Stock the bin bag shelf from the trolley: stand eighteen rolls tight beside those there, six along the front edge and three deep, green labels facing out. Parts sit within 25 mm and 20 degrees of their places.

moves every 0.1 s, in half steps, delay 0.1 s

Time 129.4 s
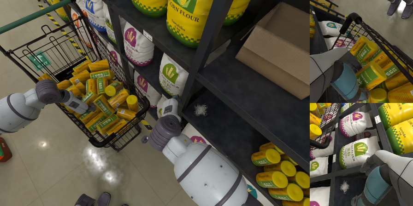C563 R525666321550586514489490599080t521508653i530608655m506609655e577610199 L402708355497574567426454548052t522479653i530408654m506406654e296668274

R396450560503498517500e475506597 L564482471557514482500
R397448562503498517500e469504600 L567466483558514484500
R396444563504496514500e464500599 L568454492558516484500
R395450559504496514500e458500598 L565444503557516486500
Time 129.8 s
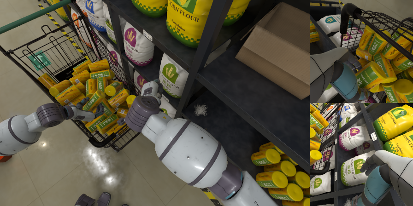C563 R499653336538591517488486598080t521508653i530608655m506608655e570611225 L418700351513537592423445533052t521479653i530407654m506406654e297677255

R395446559505496516500e455498595 L565430515558516488500
R393448560505496516500e450498595 L565422526557518489500
R396450560502496515500e445496594 L563412539555518490500
R397446562504498514500e442492589 L561400547547514493500
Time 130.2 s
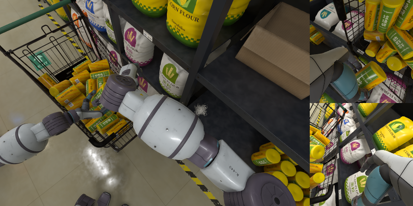C563 R479644346528594520487483598080t521508653i530608655m506608655e562611241 L430684355524501597422441520052t521479653i530407654m506406654e302682252

R400450558504498514500e439492581 L560398545536512494500
R409456550504496514500e445494571 L557404536524508497500
R421460543503496512500e451494558 L552412525
R438472533503498510500e460498545 L546430514
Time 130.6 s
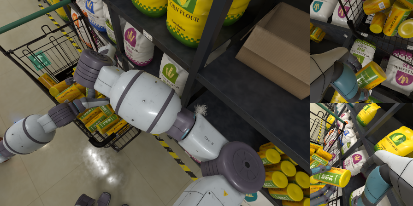C563 R456633359517596522487481597080t521508653i530608655m506608655e546609262 L444661364530479593421440511052t521479653i530407654m506406654e313684266

R456474524504498507500 L535444512
R477490512 L519474505500502500500
R491494505
hold
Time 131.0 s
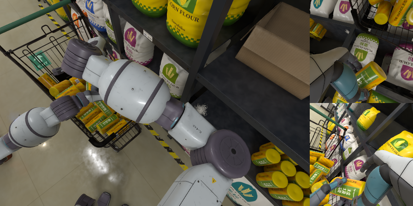C563 R450629363514596523487479597080t521508653i530608655m506609655e542608266 L448653366530478593421440512052t521479653i530407654m506406654e318683272

hold
R502500499
hold
R504508502500502504500t500502500
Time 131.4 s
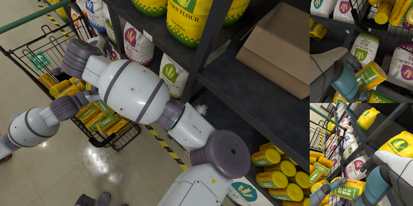C563 R450629363514596523487479597080t521508653i530608655m506609655e542608266 L448653366530478593421440512052t521479653i530407654m506406654e318683272

R508522509499506510500t500506500i500497500m500498500
R513536513497508514500t500501500i499500500m500499500
R513546518497508514500i500499500
R510552517499506510500
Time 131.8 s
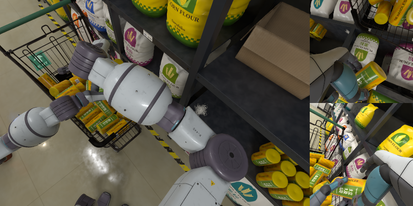C563 R451635365508597521492479598076t522511653i530607655m506607655e542612265 L448653366530478593421440512052t521479653i530407654m506406654e318683272

R506554513e498528489
R502548508e499520491
R502536508e499516494
R500526504e498514497
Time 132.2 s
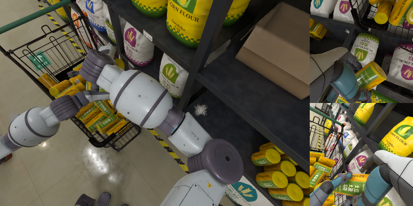C563 R452646368506598521495480598078t521509653i530607655m506607655e542620262 L448653366530478593421440512052t521479653i530407654m506406654e318683272

hold
R500500500
hold
hold
Rt500504500i500497500m500496500
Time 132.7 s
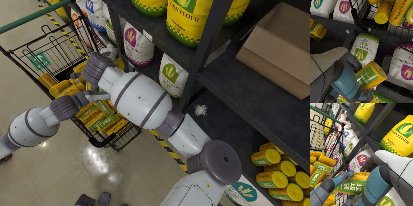C563 R452648368505598521495479598078t521509653i530607655m506607655e542620262 L448653366530478593421440512052t521479653i530407654m506406654e318683272

Rt500505500i500496500m500495500
Rt500505500i500496500m500495500
Rt500499500i500495500m500495500
Rt500499500i500495500m500495500
Ri500501500m500495500
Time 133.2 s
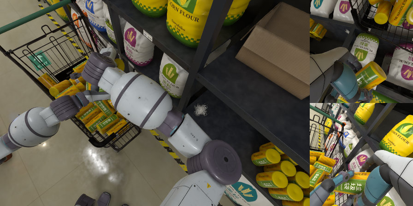C563 R452648368505598521495479598070t521512653i530602655m506601655e542620262 L448653366530478593421440512052t521479653i530407654m506406654e318683272

Ri500501500m500495500
Rt500505500i500497500m500499500
Rt501515499i500490499m500497499
Rt501523498i500485498m500494498
Rt501525497i500485498m500492498
Rt501525497i500483498m500490498
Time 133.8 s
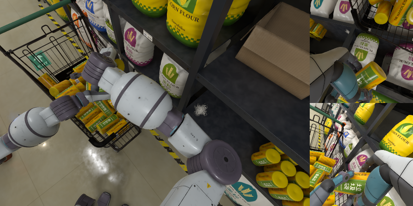C563 R452648368506598521495479598064t521514653i530600654m506598654e542620262 L448653366530478593421440512051t521479653i530408654m506406654e318683272

Rt502524497m500489498
Ri499484498
hold
Lt500489498i500507499m500503499
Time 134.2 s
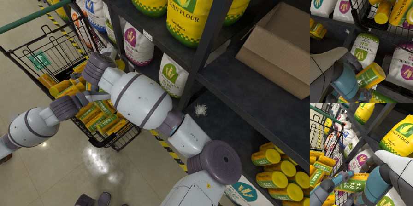C563 R452648368506598521495479598058t521518653i530596654m506596654e542620262 L448653366530478593421440512051t521479653i530407654m506408654e318683272

L501500502t500499500i500501500m500500501
R497498499 Lt500501500i500499500m500499500
Lm500499500
L500500500t500499500
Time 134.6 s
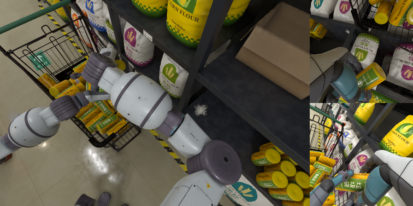C563 R452648369506598521495479598054t522520653i529595654m506595654e542620262 L448653366530478593421440512056t521482653i530406654m506406654e318683272

Lt500499500i500499500m500499500
L500500500t500502500i500496500m500495500
Rt500522496i501483497m501489498 L500500500t500506500i500491500m500490500
Lt500510500i500487500m500486500
L499502498t500513500i500487500m500488500
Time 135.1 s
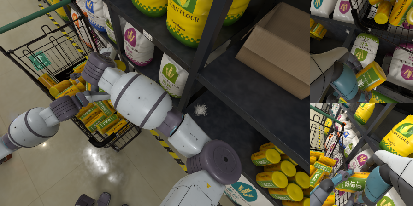C563 R452648368506598521495479598052t522521653i530594654m506593654e542620262 L448653366530478593421440512067t521487653i530399655m506399654e317683272

Lt500511500i500489500m500490500
Lt500508500i500492500m500492500
R507490508 L497502488
R519478524 L489506467
